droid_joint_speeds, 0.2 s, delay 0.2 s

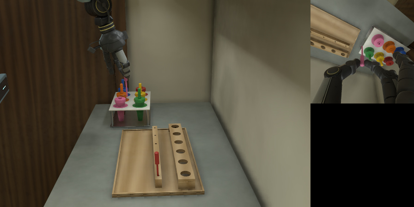R joints 26 17 35 122 -19 27 -81, 661 52 256, 31 5 -95, -21 98 -1, 8, tips 0 -17 176, 30 95 176, 0 14 178, -30 96 176. Torso joints 568. Camera 508 -1234 570, 20 92 -33, 98 -22 -2

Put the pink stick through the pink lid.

[-0.08, 0.04, 0.09, -0.02, 0.01, 0.02, -0.04, 1.00, 0.000, 0.000, 0.000, 0.000, 0.000, 0.000, 0.000, 0.000, 0.000, 0.000, 0.000, 0.000, 0.000]
